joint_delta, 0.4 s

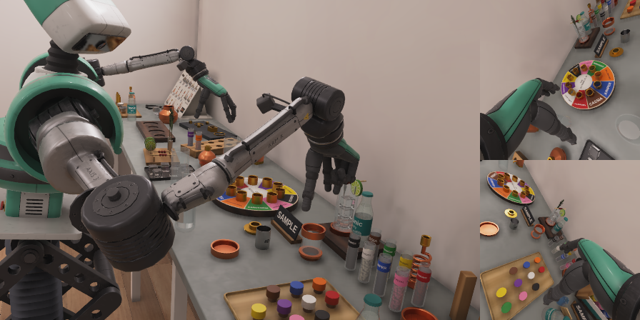R joints 42 76 -9 103 95 -82 -16, 480 -378 265, 0 0 -100, 82 57 0, 96, tips 15 -12 123, 23 106 124, 6 106 125, -10 40 66, -21 39 60. L joints 86 79 -64 97 101 -69 -18, 520 362 243, 0 0 -100, -82 57 0, 96, tips 15 12 123, 21 -106 124, 4 -106 125, -13 -107 122, -28 -104 102. Torso joints 239. Base. Camera 34 -1035 568, 37 88 -30, 93 -37 7

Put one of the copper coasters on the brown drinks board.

R500500500500499500500500t500500500i499500500m500500500r500500500l500500500 L500500500499500500500500 B502489502
